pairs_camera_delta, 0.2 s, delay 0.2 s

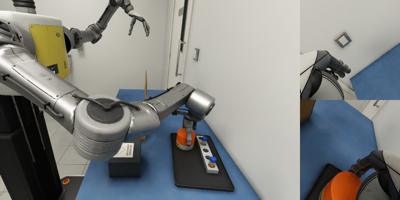R 165 158 705, -3 92 38, 16 -37 91, 95, tips 10 -4 134, 26 107 135, 7 107 135, -11 45 68. L -79 -456 1079, -4 92 40, -100 -3 -4, 104, tips 9 10 133, 25 -112 135, 6 -113 135, -11 -113 131. Base. Camera 480, 4 -92 -40

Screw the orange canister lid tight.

R: position x=+0 y=-3 z=+2 rotation rx=+2.3 ry=-43.0 rz=-18.0 grip=-1 thumb thumb_x=+0 thumb_y=+0 thumb_z=+0 index index_x=+0 index_y=+0 index_z=+0 middle middle_x=+0 middle_y=-1 middle_z=+0 ring ring_x=+1 ring_y=-1 ring_z=+3 | L: position x=+0 y=+0 z=+1
